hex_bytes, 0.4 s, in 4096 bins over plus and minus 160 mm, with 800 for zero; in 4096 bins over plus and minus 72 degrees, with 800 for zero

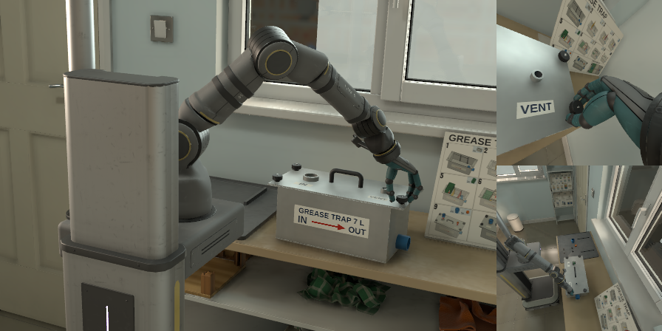R 380 522 1566, -1 100 -1, 97 2 25, 28, tips 12 20 104, 18 60 105, 3 60 105. Base. Camera 692, 1 28 96, 100 -3 0

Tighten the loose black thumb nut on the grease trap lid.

80380F7EB7F57FC3A8A48800800800800800800800800800800800800
